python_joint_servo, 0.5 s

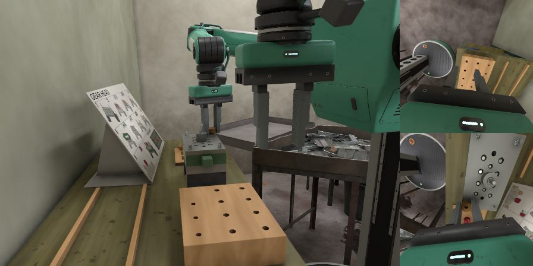R joints 102 29 -102 117 -84 80 162, 468 -63 969, 0 0 -100, 97 25 0, 23. L joints 108 69 -97 124 -79 95 -39, 456 329 1044, -1 0 -100, 100 -7 -1, 39. Torso joints 610. Camera 617 655 1141, -16 -96 -24, -99 17 -4
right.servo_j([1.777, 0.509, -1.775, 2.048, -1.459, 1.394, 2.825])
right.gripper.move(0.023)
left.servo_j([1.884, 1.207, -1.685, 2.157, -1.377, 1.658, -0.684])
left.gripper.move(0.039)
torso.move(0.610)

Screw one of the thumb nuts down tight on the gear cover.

right.servo_j([1.782, 0.515, -1.782, 2.057, -1.473, 1.377, 2.873])
right.gripper.move(0.033)
left.servo_j([1.882, 1.208, -1.686, 2.159, -1.380, 1.656, -0.683])
torso.move(0.612)
